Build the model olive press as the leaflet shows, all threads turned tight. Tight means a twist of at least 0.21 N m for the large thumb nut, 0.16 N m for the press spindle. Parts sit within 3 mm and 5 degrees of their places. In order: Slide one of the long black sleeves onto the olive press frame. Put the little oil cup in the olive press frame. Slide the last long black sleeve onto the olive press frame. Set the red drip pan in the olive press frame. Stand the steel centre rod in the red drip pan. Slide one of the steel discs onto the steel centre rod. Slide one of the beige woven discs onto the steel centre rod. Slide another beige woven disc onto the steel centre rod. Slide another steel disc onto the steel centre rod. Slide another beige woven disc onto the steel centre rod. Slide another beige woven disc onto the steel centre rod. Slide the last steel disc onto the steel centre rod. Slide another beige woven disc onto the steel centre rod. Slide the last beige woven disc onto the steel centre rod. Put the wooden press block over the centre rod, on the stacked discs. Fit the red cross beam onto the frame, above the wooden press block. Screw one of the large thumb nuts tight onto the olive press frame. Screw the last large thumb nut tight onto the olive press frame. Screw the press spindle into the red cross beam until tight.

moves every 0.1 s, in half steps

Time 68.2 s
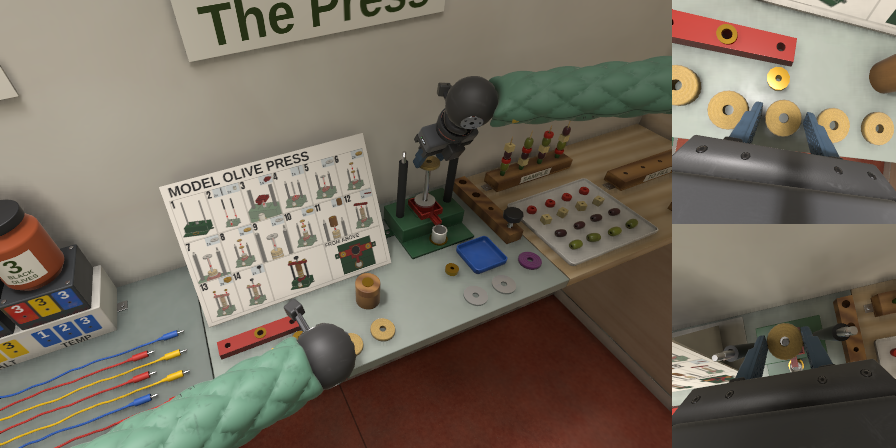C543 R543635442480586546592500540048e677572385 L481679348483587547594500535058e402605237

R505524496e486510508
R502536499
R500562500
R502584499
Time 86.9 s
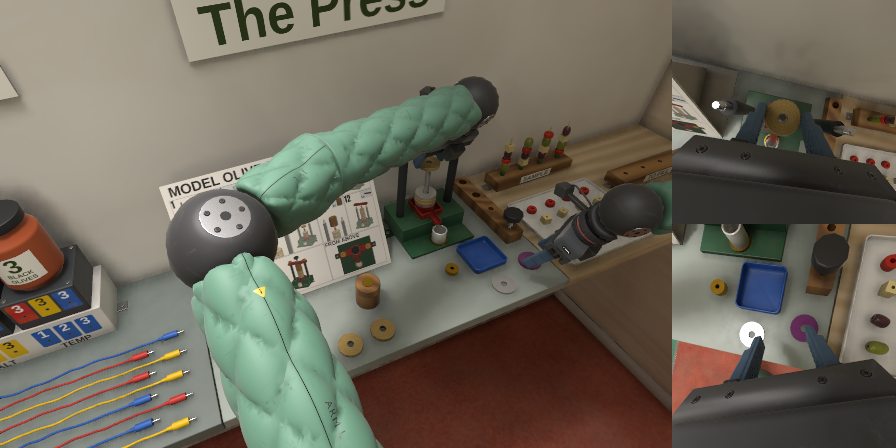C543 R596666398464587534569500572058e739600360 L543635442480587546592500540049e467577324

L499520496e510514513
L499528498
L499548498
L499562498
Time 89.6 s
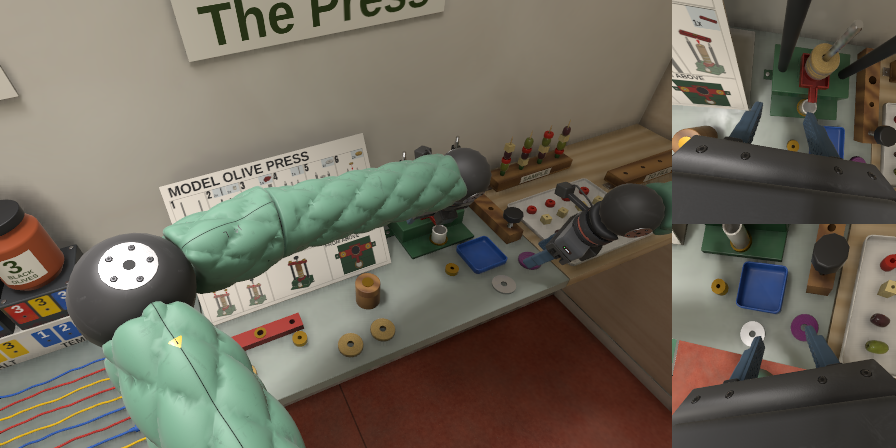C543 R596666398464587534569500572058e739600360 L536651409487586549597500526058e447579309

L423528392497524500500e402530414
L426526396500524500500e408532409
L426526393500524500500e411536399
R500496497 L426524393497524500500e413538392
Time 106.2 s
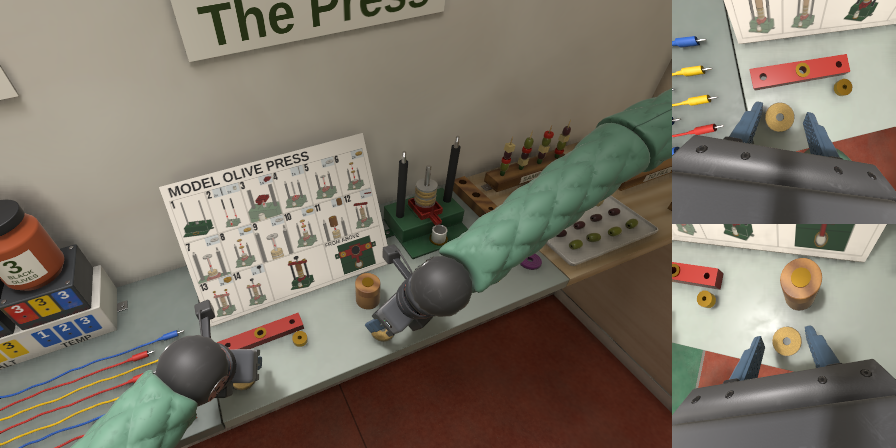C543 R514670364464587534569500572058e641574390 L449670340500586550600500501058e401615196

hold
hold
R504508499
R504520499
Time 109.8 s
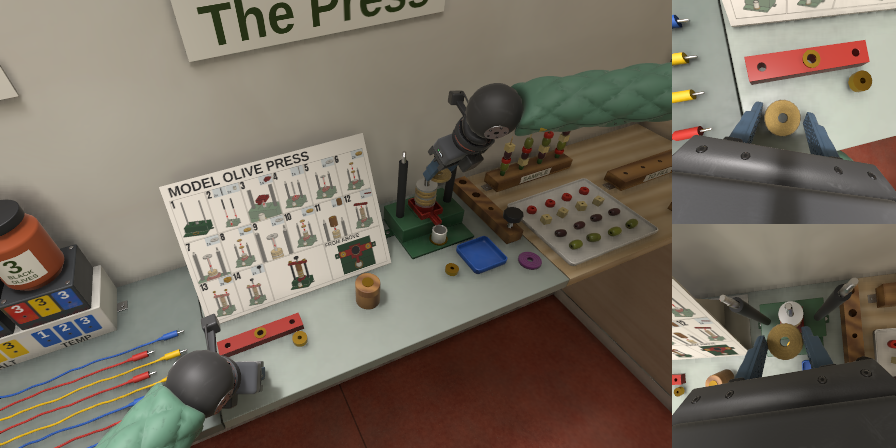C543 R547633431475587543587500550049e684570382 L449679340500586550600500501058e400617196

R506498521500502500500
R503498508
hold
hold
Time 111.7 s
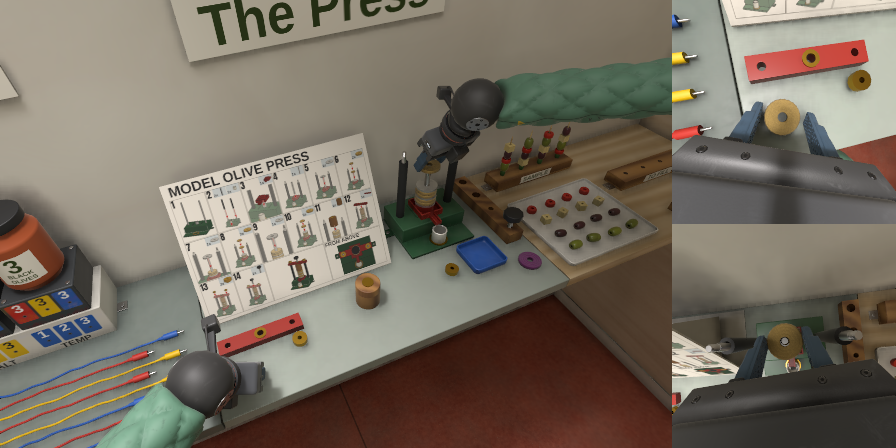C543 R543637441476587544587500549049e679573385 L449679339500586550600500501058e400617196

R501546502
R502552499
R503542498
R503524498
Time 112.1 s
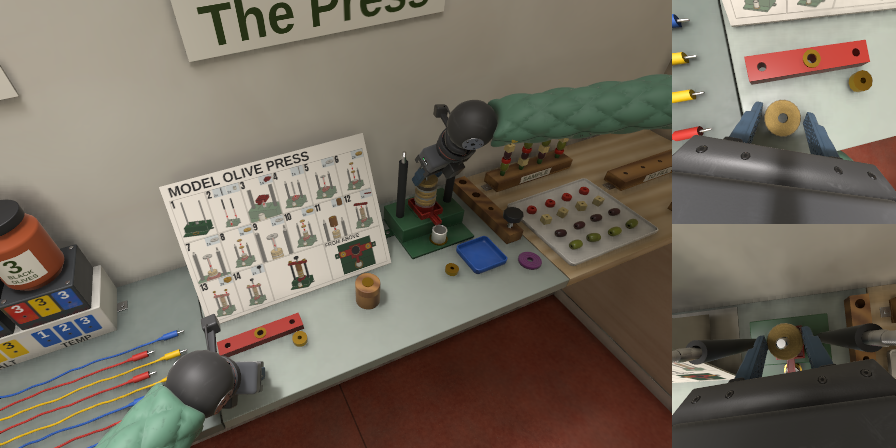C543 R543647442476587543587500549049e678577387 L449679340500587550600500501058e400617196

R503508498
R503502498
hold
hold
R504498499500500500512 L502498499500500500483
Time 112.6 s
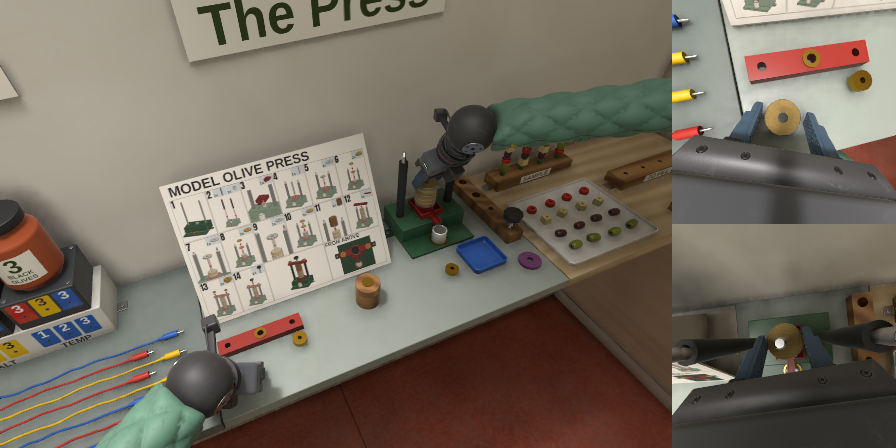C543 R543649442476587543587500549049e678578387 L449679340500586550600500501058e400617196

hold
hold
R502496499
R504494492e490496500 L506488501
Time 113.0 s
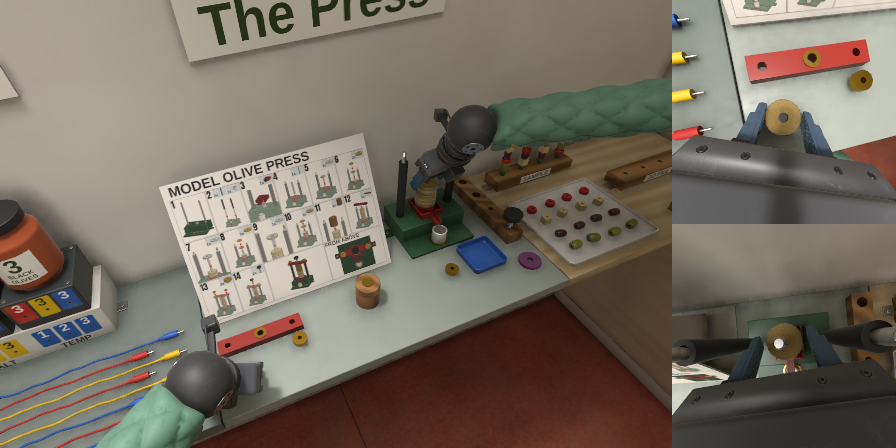C543 R543649442476587543587500549061e678578387 L449679340500586550600500501048e400617196

R510488480 L507474502
R518482454 L523460517500498500500
R524478422500496500500 L549454541e496456581
R519486396500490500500 L573454563498496501500
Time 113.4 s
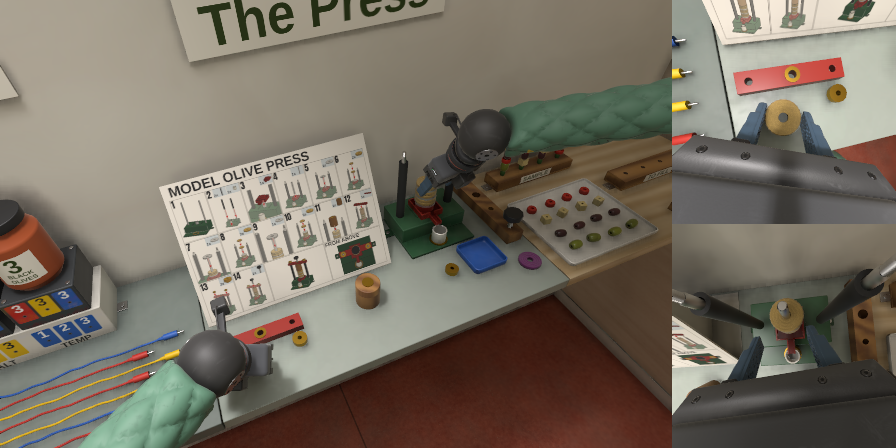C543 R547645430475587543586500551061e683575385 L455672346499587550600500502048e400613203

R511502382500488500500e516492491 L585456576
R499516370498486501500e504494495 L592460586500494500500
R495520368498484501500e496494498 L592460586
R494518369500482500500e491496502 L592460581502494499500
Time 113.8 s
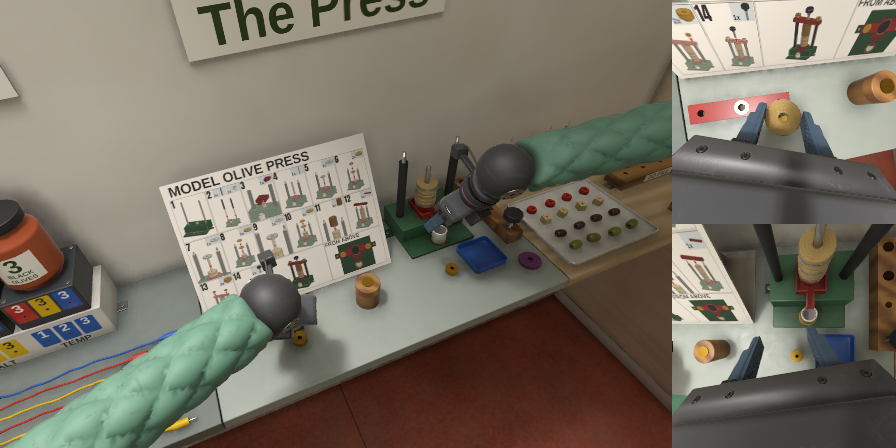C543 R546649404470586540580500560061e686572383 L473664363497587550600500506048e402601230

R496516365500482500500e485496504 L594458582
R495516368500484500500e479496506 L594458582501494502500
R497518374497486500500e472494506 L593458583
R498518388497486500500e470496507 L591460584500496500500
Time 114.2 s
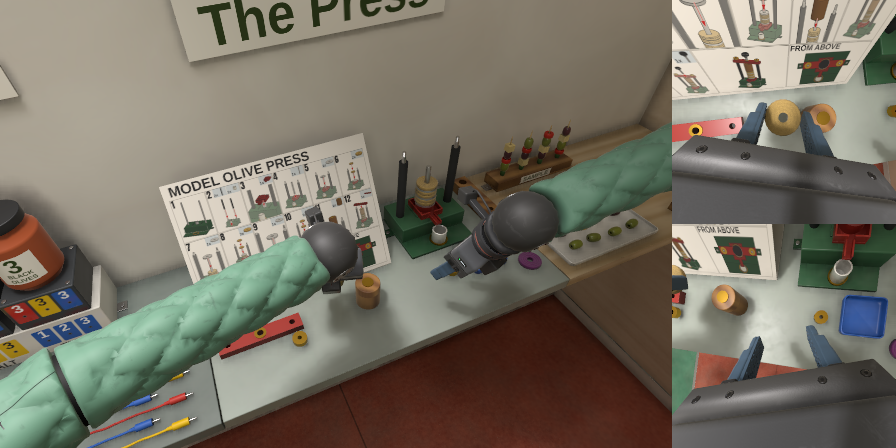C543 R546653378466587537573500568061e683570382 L492656381495587549600500509048e410590257

R498512404498488501500e470496507 L591458584502494499500
R498508428500492500500 L593460583
R499506453500494500500 L592460581503496500500e574470614
R499502473 L593460583500494500500e582470611
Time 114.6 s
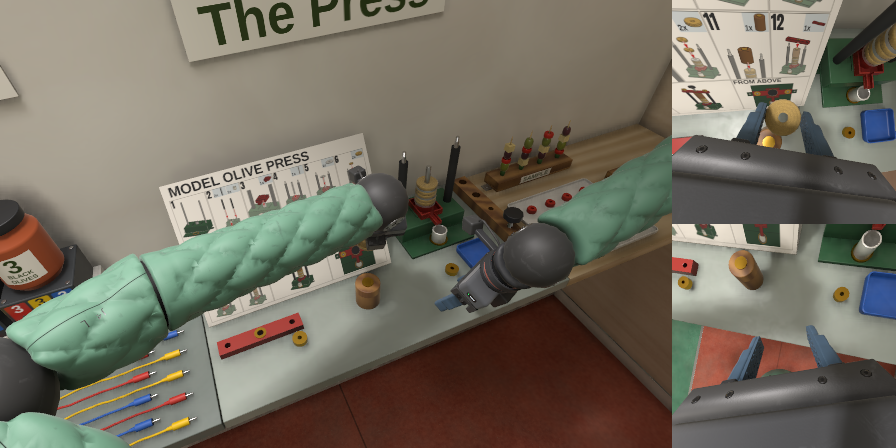C543 R545655365464586535569500572061e679568383 L510649399493587549599500513048e424581281

L592458581500494500500e584476604
L594458582500496500500e587482602
L590458580503496500500e587486595
L589458581503494500500e592488591
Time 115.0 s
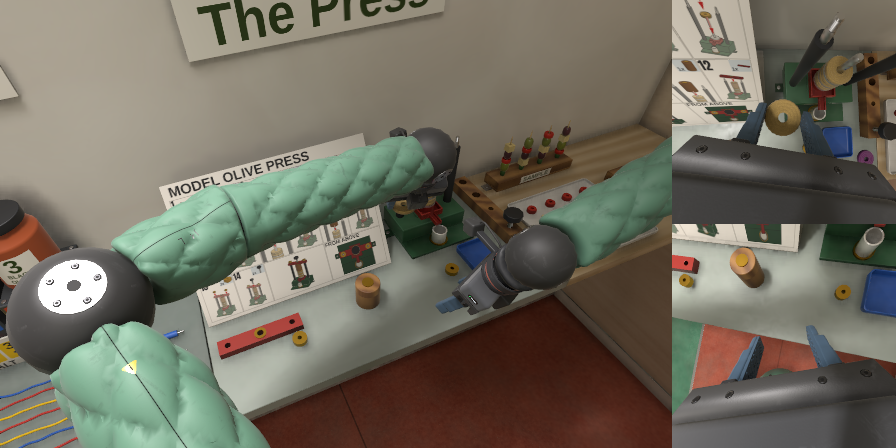C543 R545655364464586535569500572061e678568383 L530640417491587549599500517048e441575301

L588460579e594494587
L575466569502496499500e586498573
L563470557502496499500
L545476539
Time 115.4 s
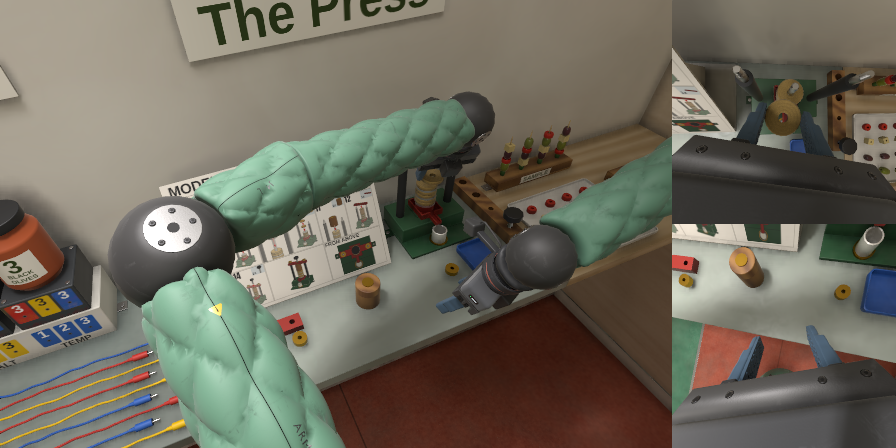C543 R545655364464586535569500572061e678568383 L545634431490587549598500520048e458572315

L528482524
L512490513
L504494502500498500500
hold
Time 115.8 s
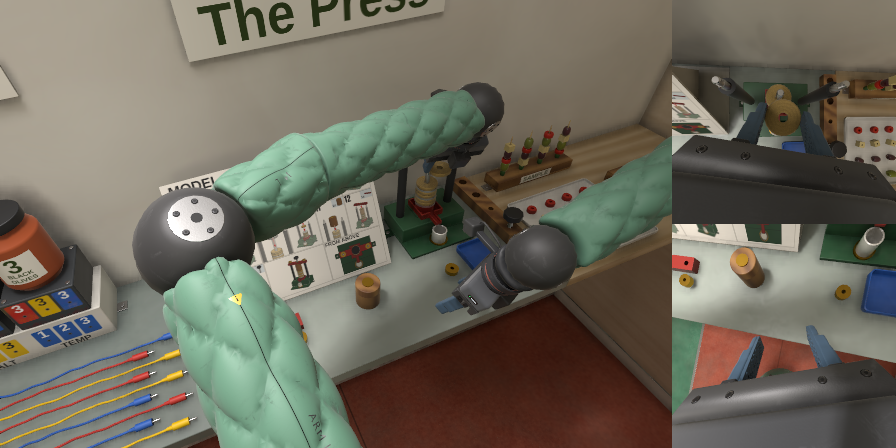C543 R545655364464586535569500572061e678568383 L548633434490587549598500521048e463572319

hold
L499498498
hold
L498498497
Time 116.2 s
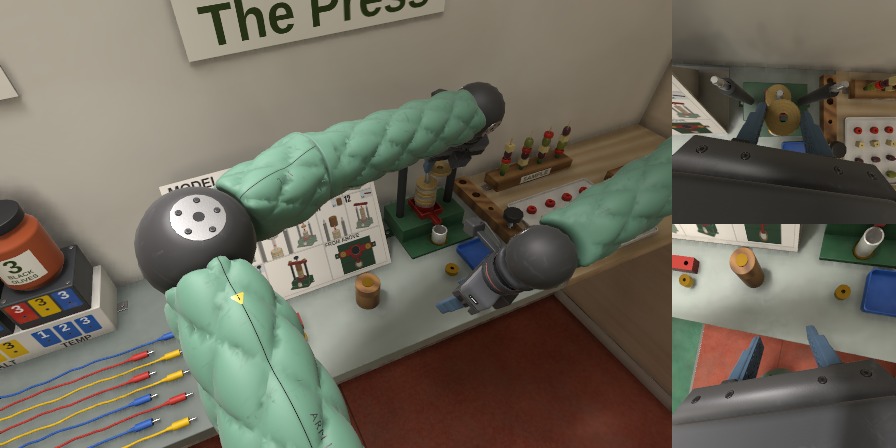C543 R545655364464586535569500572061e678568383 L548633434490587549598500521048e463572319

R496498495 L494498495
R495498496
R495496496
R498496497
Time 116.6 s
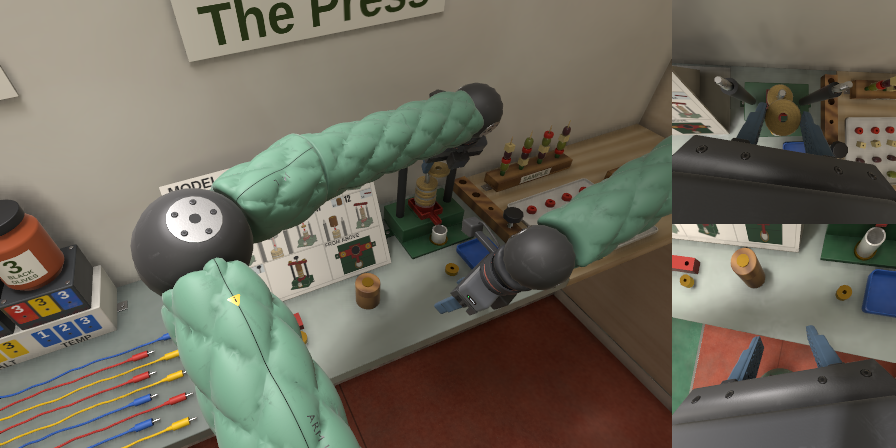C543 R545655364464587535569500572061e677568383 L547633434490587549598500521048e463572318

hold
hold
L485498529
L472500556e518528527
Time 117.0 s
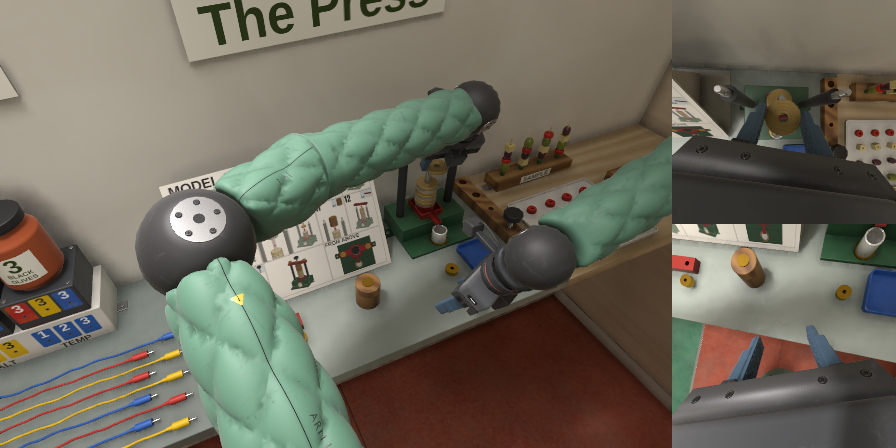C543 R545655364464586535569500572061e677568383 L545633438489587548598500521048e463573319

L476506548e515526524
L490506517
L498508497
L500510493
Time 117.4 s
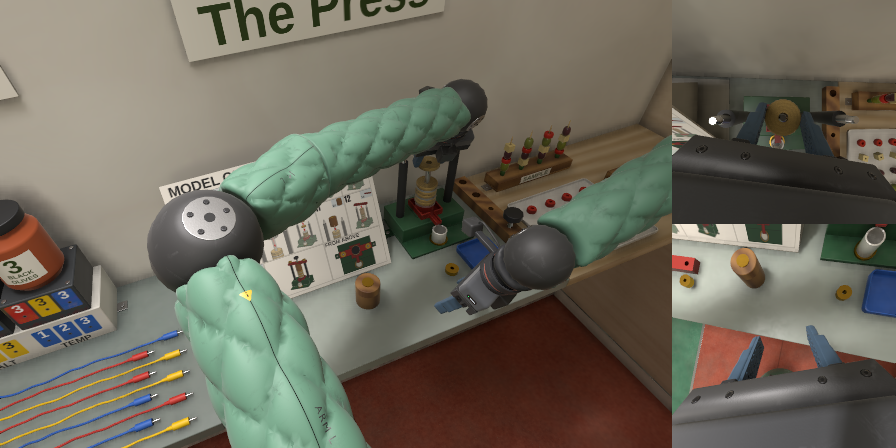C543 R545655364464586535569500572061e677568383 L543636442489587549598500521048e464575321

L499518496
L499526498
L499536498
L500540497e504528515
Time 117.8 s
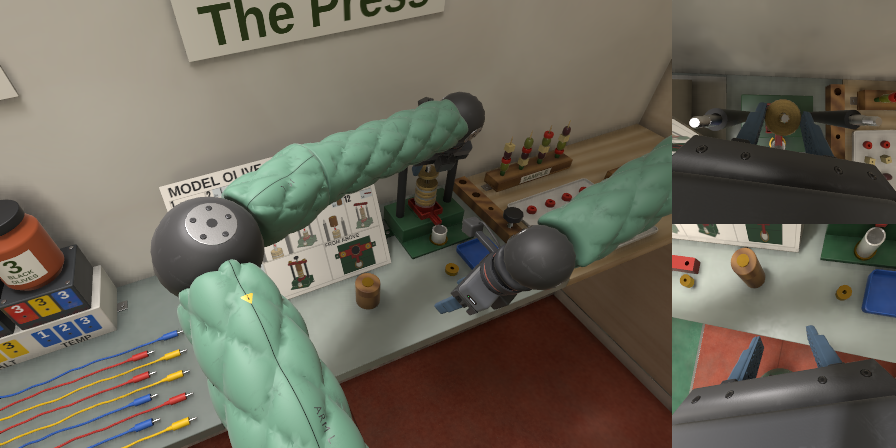C543 R545655364464586535569500572061e677568383 L543643442489587549598500521048e464578322

L499534496e504524512
L499520496
hold
hold
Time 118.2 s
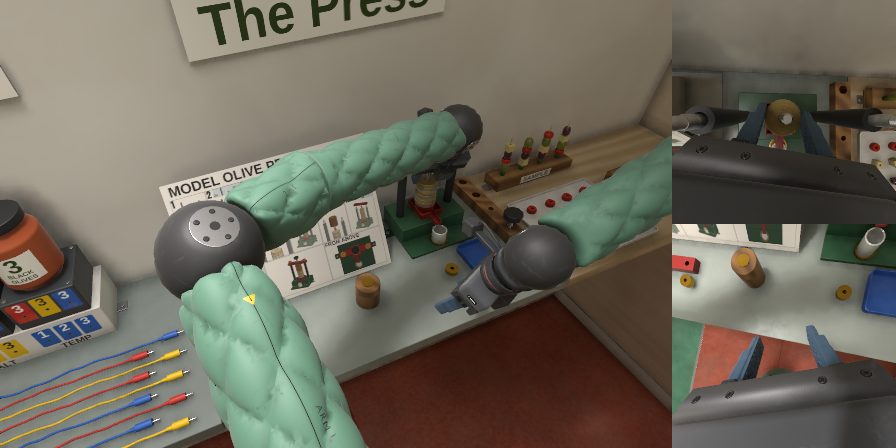C543 R545655364464586535569500572061e678568383 L543647442489587549598500521048e464580323

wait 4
L499496496
hold
hold
L500496497
hold
L500496497500500500510
L499496496500500500509
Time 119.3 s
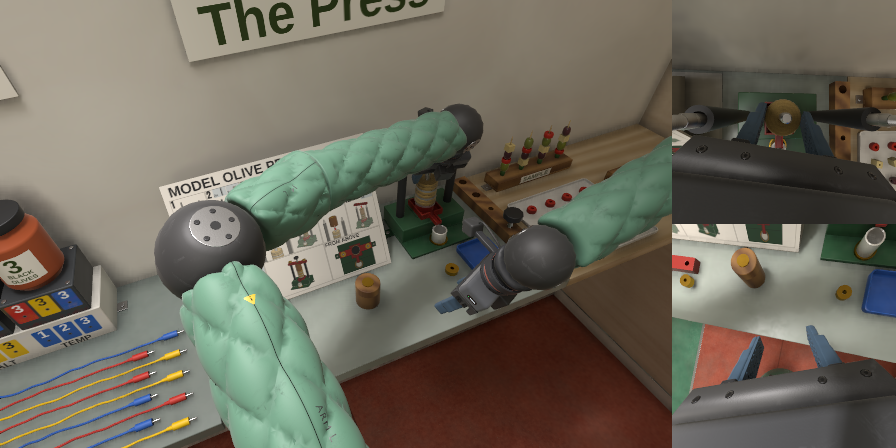C543 R545655364464586535569500572061e678568383 L543647442489587549598500521051e464580323

hold
hold
L499496496
L501490484
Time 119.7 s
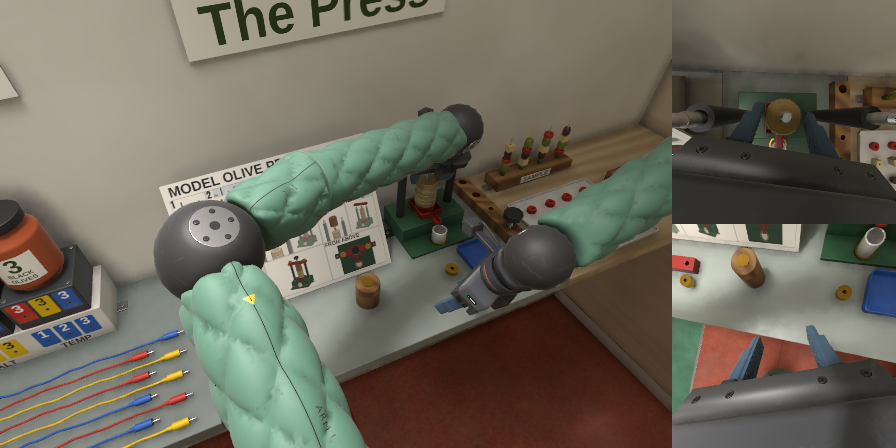C543 R545655364464586535569500572061e678568383 L543647441489587548598500521057e464580323

L500482467
L493474435499492498500
L480470407496484498500e469472466
L453480395490470497500e460472457
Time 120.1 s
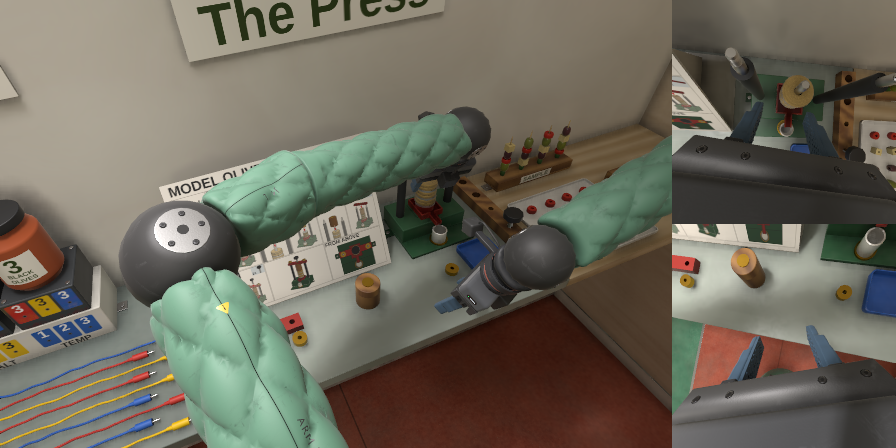C543 R545655364464586535569500572061e677568383 L541642427487588546596500529057e459575317

L424496397488456497500e453484455
L403516405485448494500e446502455
R497498500 L394526417486446491500e446510455
R488498504 L388530419484442489500e441516452
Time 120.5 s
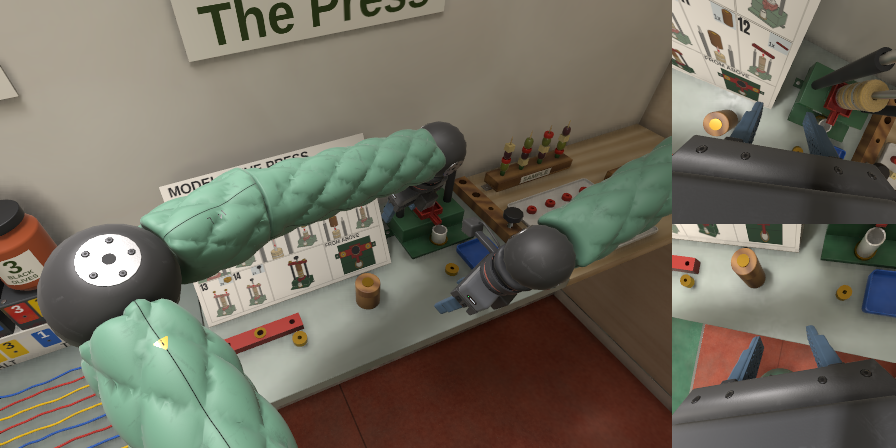C543 R545655364464587535569500572061e677568383 L522646409477592531579499561057e447572305

R473498511 L392528421486442488500e441522452
R447496523 L391528419486442488500e437526447
R424494535 L391530419488442487500e437530443
R407494543 L394530423489444486500e437530437
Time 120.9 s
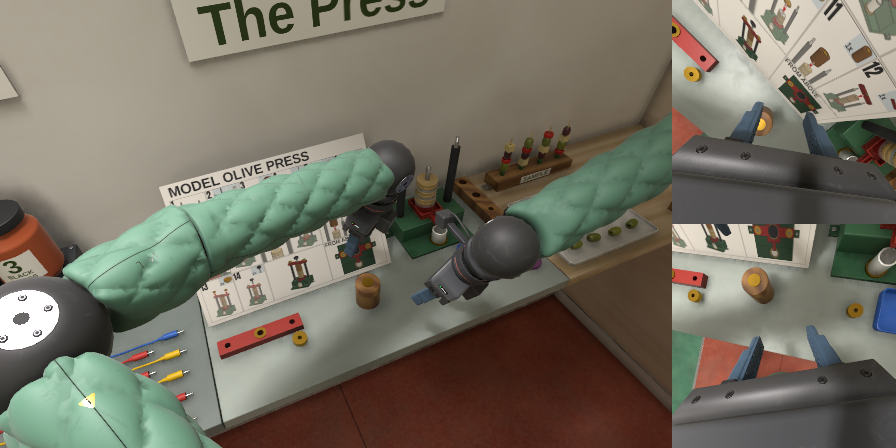C543 R532655370464587535569500572061e669568385 L500652393477596513548500588057e434575292

R396494549 L392530421491442484500e434536430
R396496549 L398528422494442485500e435538424
R405496547 L398528422496442485500e436542418
R427504536 L400526425498444484500e439544413
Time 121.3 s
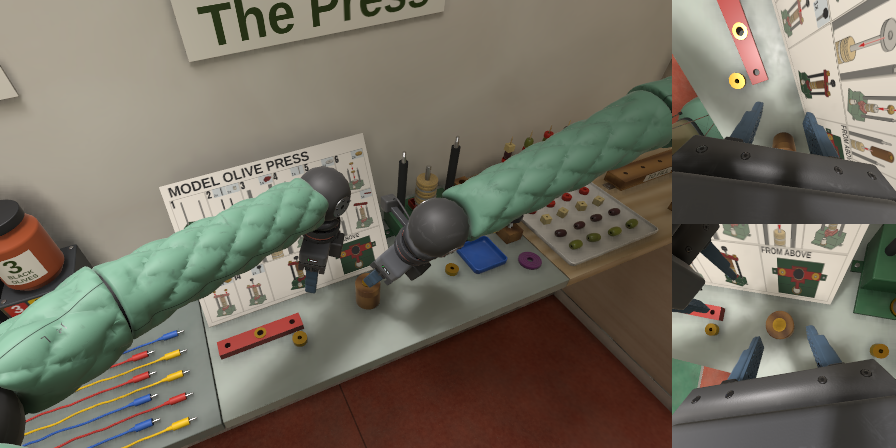C543 R512655380464587534569500572061e651568387 L478659377485599502509500600057e420581274

R449512526 L403526428500444483500e443546408
R475518514 L406526428501444484500e448544404
R494516505 L413524435502448486500e456544413
R503510500 L429526446502458489500e466542428
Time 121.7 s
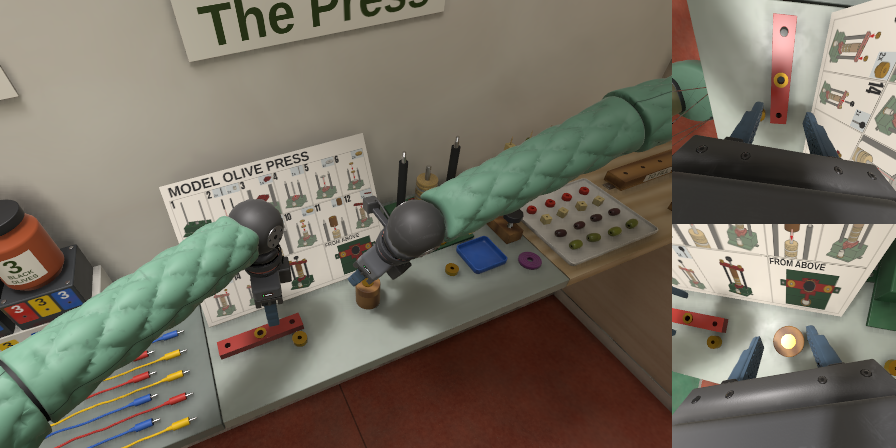C543 R506658383464587535569500572061e644571389 L459664363497600500470500596057e408590252

R504502499 L448530461501470492500e476538448
L471528479501482494500e487526477
L490522493
L502510499
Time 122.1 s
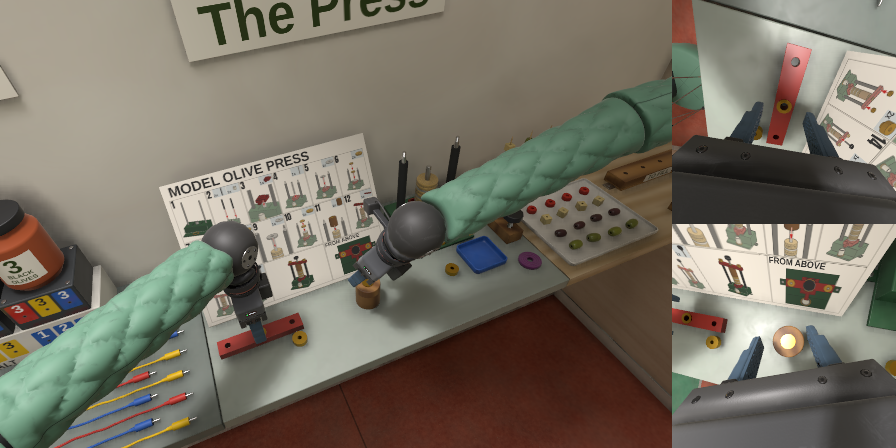C543 R506659383464587535569500572061e644571389 L453671359501600500460500592057e405595243

L504502499
hold
hold
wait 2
R506498501 L504496499
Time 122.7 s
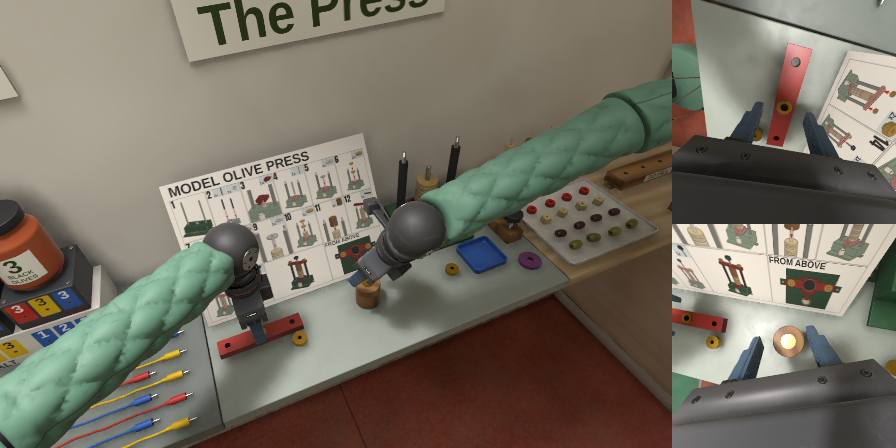C543 R506659382464587535569500572061e644571389 L453671359500600500460500592057e405595243

R507498502 L507496502
hold
R504496499
hold
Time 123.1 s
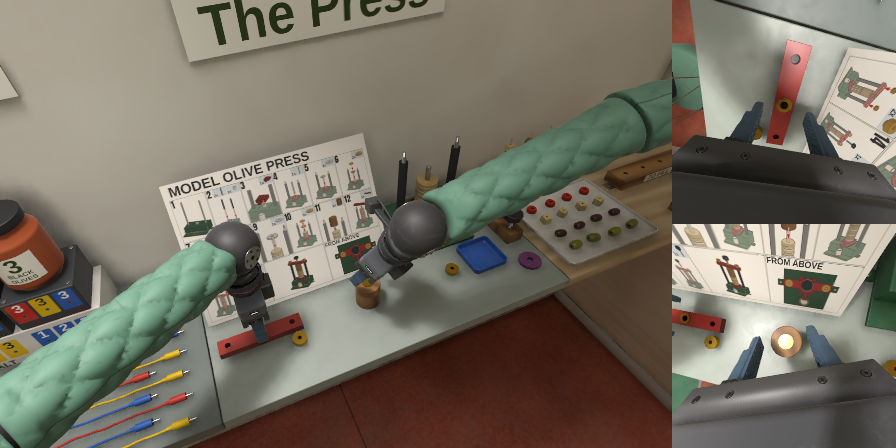C543 R507659383464587535569500572061e644571389 L454671359500600500460500592057e405595244

hold
R503514498
R503534498
R503556498e479536516
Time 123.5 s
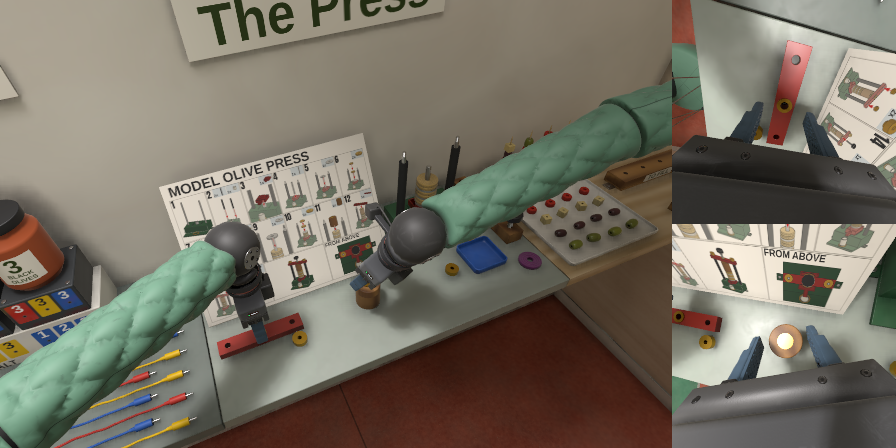C543 R507664383464587535569500572061e644573390 L454671359500600500460500592057e405595244

R503564498500498500500e478542517
R503554498e481536514
R503538498
R503512498 L503496498
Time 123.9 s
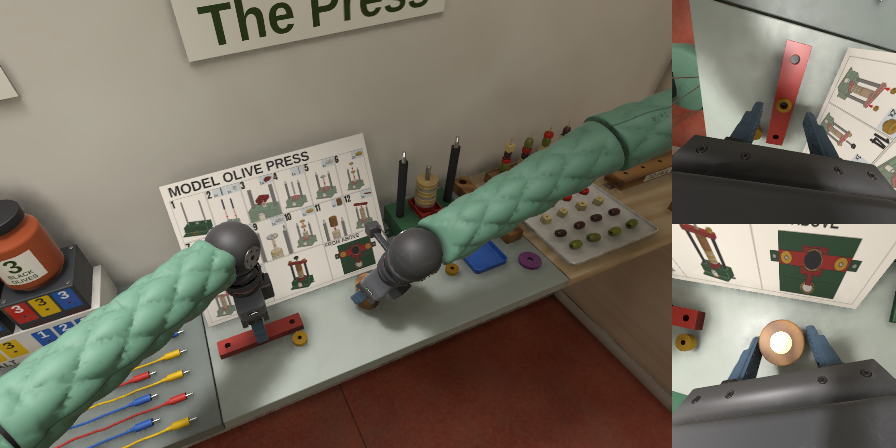C543 R507674383464587534569500573061e641579392 L454671359500600500460500592057e405595244

R503502498
hold
hold
R503498500500500500482 L502498499501500502485
hold
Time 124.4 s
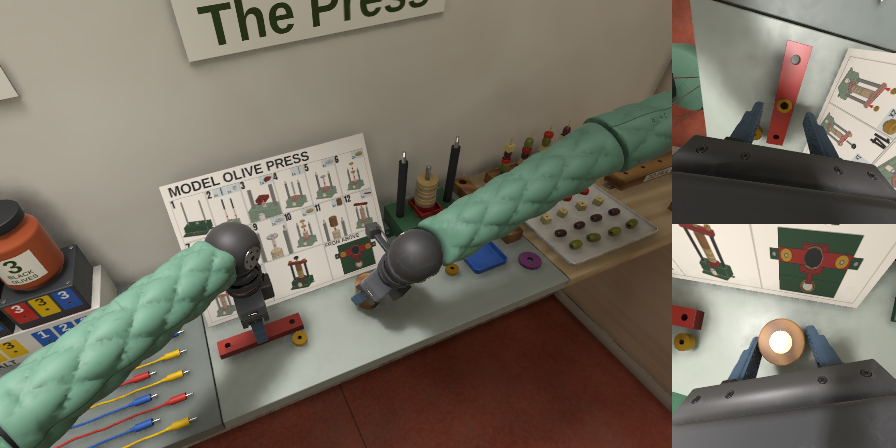C543 R507674383464587534569500573061e641579392 L454671359500600500460500592057e405595244

L503496498500500500500
hold
R504496499 L504498499
R510488507500502500500 L504506499
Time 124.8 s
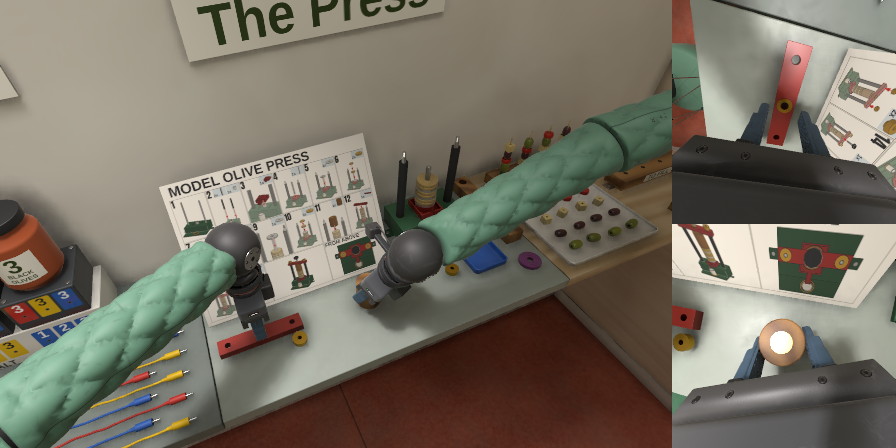C543 R507674383464587534569500573051e641579392 L454671359500600500460500592042e405595244

R520476517500504500490 L503518498
R538456537500504500500 L503532498
R554440555500506500500e564484492 L503538498
R565428566498508501500e575478486 L504530499
